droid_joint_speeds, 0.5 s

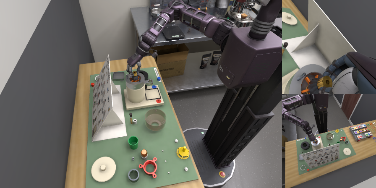R joints 105 61 -116 112 65 -47 47, 517 -213 1040, 0 0 -100, 96 27 0, 16, tips 12 24 104, 19 54 105, 4 53 105, -8 34 49, -18 33 45. Torso joints 741. Base. Camera 595 539 1665, -10 -68 -73, -99 17 -2

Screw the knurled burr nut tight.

[0.20, -0.61, -0.29, -0.06, 0.03, -1.05, 2.12, 0.98, 0.000, 0.000, 0.000, 0.000, 0.000, 0.000, 0.001, 0.002, 0.001, 0.000, 0.004, -0.004, 0.000, 0.002, -0.002, -0.004, 0.000, 0.000, 0.000]
